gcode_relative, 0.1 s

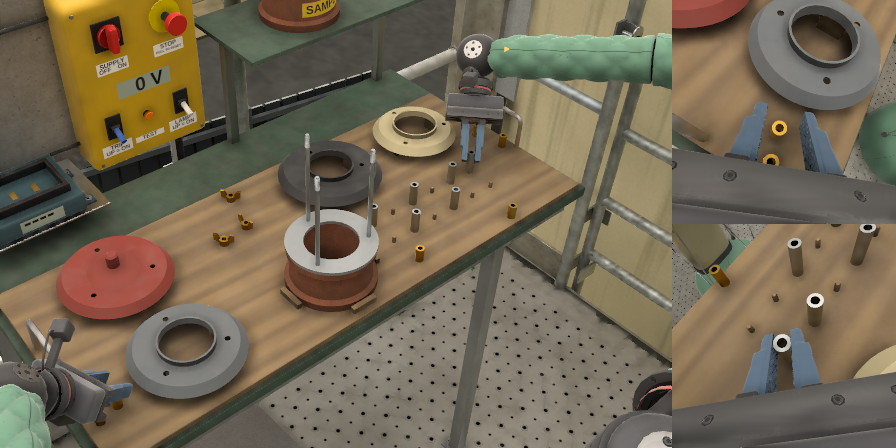R 801 -317 54, -53 53 -66, 71 71 0, 15. L 726 516 64, 26 -68 -68, -93 -36 0, 34. Base. Camera -57 746 1043, 58 -48 -66, -63 -78 1

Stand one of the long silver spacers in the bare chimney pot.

T1 G91 G1 X-0.9 Y2.2 Z8.2 A0.0 B0.0 C0.0 S0.0
